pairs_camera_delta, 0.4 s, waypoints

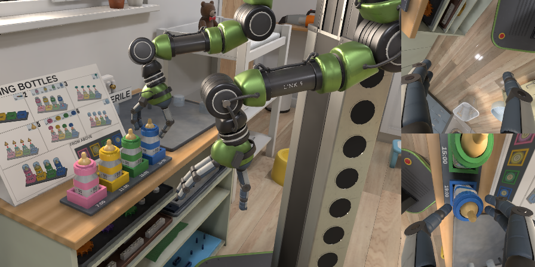R -153 -15 1179, -23 86 46, -91 -36 21, 61, tips 0 -39 145, 12 38 147, -12 38 147. L 28 140 844, -34 87 34, 92 25 29, 126, tips 0 75 145, 12 -74 147, -12 -74 147. Base. Camera 592, 5 -91 -41

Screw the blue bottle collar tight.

R: position x=-1 y=-1 z=+1 rotation rx=+2.5 ry=-49.5 rz=-22.7 grip=+1 thumb thumb_x=+0 thumb_y=-1 thumb_z=+0 index index_x=+0 index_y=+1 index_z=+0 middle middle_x=+0 middle_y=+0 middle_z=+0 | base forward=+0 left=+0 turn_left=+0.0
